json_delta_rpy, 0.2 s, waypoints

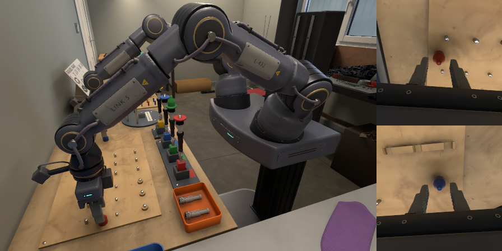R 622 -242 809, 0 0 -100, -1 -100 0, 38. L 623 198 809, 0 0 -100, -1 -100 0, 38. Base. Camera 531 612 1230, -29 -84 -45, -94 33 0

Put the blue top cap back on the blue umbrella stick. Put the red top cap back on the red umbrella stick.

{"right": {"position": {"x": 0.1, "y": -0.1, "z": -22.0}, "rotation": {"roll": 0.0, "pitch": -0.1, "yaw": 0.0}}, "left": {"position": {"x": 0.1, "y": -0.1, "z": -23.0}}, "base": {"forward": 0.1, "left": 0.0, "turn_left": 0.0}}
